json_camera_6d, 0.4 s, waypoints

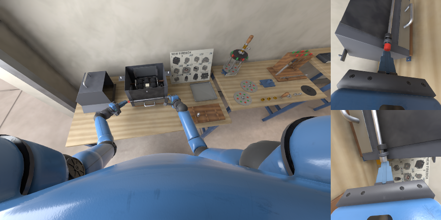R 40 -113 931, -33 -48 82, -7 -85 -52, 0. L -330 -66 910, 60 -55 58, 5 75 66, 0. Base. Camera 905, 0 -48 -88
{"right": {"position": [0.040, -0.113, 0.931], "rotation": [-0.942, 0.232, -0.243, -0.074, -0.848, -0.524], "gripper": 0.000}, "left": {"position": [-0.330, -0.066, 0.910], "rotation": [0.796, 0.372, -0.477, 0.048, 0.747, 0.663], "gripper": 0.000}, "base": [0.000, 0.000, 0.000]}

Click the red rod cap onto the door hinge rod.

{"right": {"position": [0.034, -0.113, 0.931], "rotation": [-0.942, 0.231, -0.242, -0.073, -0.848, -0.525], "gripper": 0.000}, "left": {"position": [-0.323, -0.066, 0.910], "rotation": [0.797, 0.372, -0.477, 0.048, 0.747, 0.663], "gripper": 0.000}, "base": [0.000, 0.000, 0.000]}
